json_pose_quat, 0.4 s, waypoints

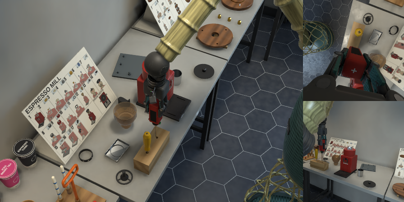R 688 -8 269, 1 -1 -100, 96 -26 1, 42. Base. Camera 485 972 1452, 14 -64 -75, -98 -21 0
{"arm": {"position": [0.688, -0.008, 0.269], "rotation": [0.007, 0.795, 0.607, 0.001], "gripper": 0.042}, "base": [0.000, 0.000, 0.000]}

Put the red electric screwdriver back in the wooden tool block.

{"arm": {"position": [0.684, -0.011, 0.267], "rotation": [0.011, 0.797, 0.603, -0.001], "gripper": 0.032}}
